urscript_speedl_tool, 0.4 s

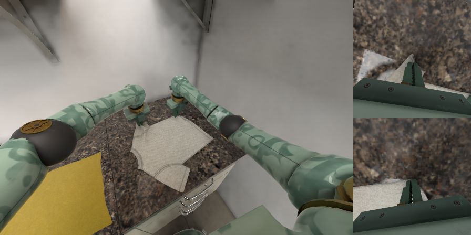R -4 457 516, -9 99 12, 79 -1 62, 4. L -198 457 442, -13 98 16, 79 0 61, 4. Base. Head -20 43. Camera 886, 0 68 73, 100 0 0

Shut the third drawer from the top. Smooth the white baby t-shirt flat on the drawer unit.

speedl(in_tool([-0.002, 0.003, -0.036, 0.00, 0.21, 0.00]), a=5) # right
rq_move(249) # right
speedl(in_tool([-0.005, -0.001, -0.080, 0.00, 0.16, 0.02]), a=5) # left
rq_move(250) # left
set_base([0.000, 0.000, 0.000])
set_head([0.00, 0.00])
